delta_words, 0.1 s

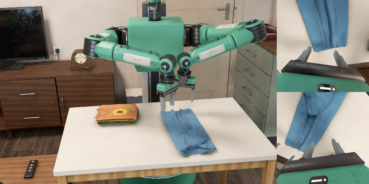R 116 671 1402, 0 100 0, -64 0 -77, 62. L 212 715 1574, -1 100 0, -96 -1 26, 80. Base. Camera 1586, -1 39 92, 100 3 0

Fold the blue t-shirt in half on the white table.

R left 12 down 1 away 11 ccw 5 L right 9 up 10 away 2 cw 5 B500500500
